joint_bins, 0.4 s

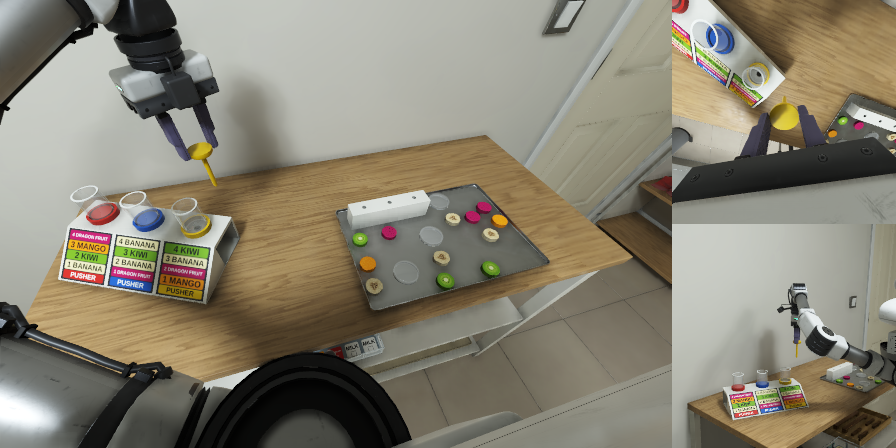R joints -67 111 63 98 64 111 106, 670 98 266, 1 -1 -100, 54 -84 1, 38. Torso joints 567. Base. Head -15 49. Camera 246 -20 506, 63 -17 -75, -26 -97 0

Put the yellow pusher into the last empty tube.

109 121 138 125 139 122 157 81 128 128 128 128 128 128
